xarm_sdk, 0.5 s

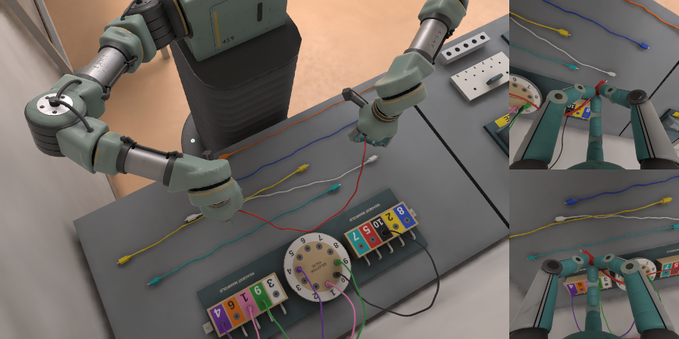R 497 -253 1039, -4 7 -100, 67 74 3, 7, tips 0 -17 147, 8 2 143, -9 2 144. L 505 132 1040, -4 3 -100, -76 64 5, 7, tips 0 17 147, 9 -1 143, -8 -1 143. Base. Camera 716 -299 1868, -30 17 -94, 48 88 0
right.set_servo_cartesian([496.8, -252.7, 1038.7, 178.4, -4.5, 137.8])
right.set_gripper_position(42)
right.move_thumb(0.0, -16.9, 147.4)
right.move_index(8.3, 2.3, 143.4)
right.move_middle(-8.7, 2.3, 143.6)
left.set_servo_cartesian([504.7, 132.3, 1039.6, 177.2, 0.1, -130.1])
left.set_gripper_position(40)
left.move_thumb(0.0, 16.6, 146.7)
left.move_index(8.8, -1.3, 143.1)
left.move_middle(-8.5, -1.4, 143.0)
base.move(0.0, 0.0, 0.0)

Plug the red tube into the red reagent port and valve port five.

right.set_servo_cartesian([537.7, -197.0, 1084.6, 162.9, -10.4, 123.0])
right.set_gripper_position(0)
right.move_thumb(0.0, -13.2, 146.1)
right.move_index(-3.2, 0.2, 137.2)
right.move_middle(2.9, -2.0, 136.6)
left.set_servo_cartesian([574.7, 102.2, 1084.9, 194.1, -5.7, -114.0])
left.set_gripper_position(0)
left.move_thumb(0.0, 14.2, 145.8)
left.move_index(-4.7, 1.3, 135.6)
left.move_middle(5.2, 2.2, 134.9)
